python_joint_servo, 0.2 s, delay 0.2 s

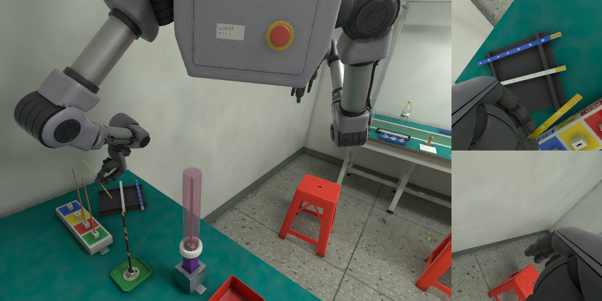R joints 18 16 125 -164 104 -170, 479 -200 416, 0 0 -100, 100 0 0, 96, tips 15 -12 123, 26 105 124, 5 106 125, -16 106 122, -40 102 103. L joints -43 26 112 -2 -74 -16, 100 478 133, -52 61 -60, -65 18 74, 4, tips 15 -37 124, 21 -57 125, 5 -55 125, -12 -42 56, -28 -39 52. Torso joints 680. Base. Camera -568 -18 643, 89 8 -44, 13 -99 8
right.servo_j([0.306, 0.287, 2.178, -2.860, 1.815, -2.973])
right.gripper.move(0.096)
right.move_thumb(0.015, -0.012, 0.123)
right.move_index(0.026, 0.105, 0.124)
right.move_middle(0.005, 0.106, 0.125)
right.move_ring(-0.016, 0.106, 0.122)
right.move_little(-0.040, 0.102, 0.103)
left.servo_j([-0.754, 0.458, 1.960, -0.030, -1.296, -0.275])
left.gripper.move(0.004)
left.move_thumb(0.015, -0.037, 0.124)
left.move_index(0.021, -0.057, 0.125)
left.move_middle(0.005, -0.055, 0.125)
left.move_ring(-0.012, -0.042, 0.056)
left.move_little(-0.028, -0.039, 0.052)
torso.move(0.680)
base.move(0.000, 0.000, 0.000)

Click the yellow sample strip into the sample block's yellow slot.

left.servo_j([-0.702, 0.345, 1.869, -0.318, -1.377, -0.068])
left.gripper.move(0.000)
left.move_thumb(0.016, -0.049, 0.120)
left.move_index(0.021, -0.052, 0.123)
left.move_middle(0.005, -0.049, 0.122)
left.move_little(-0.027, -0.039, 0.052)
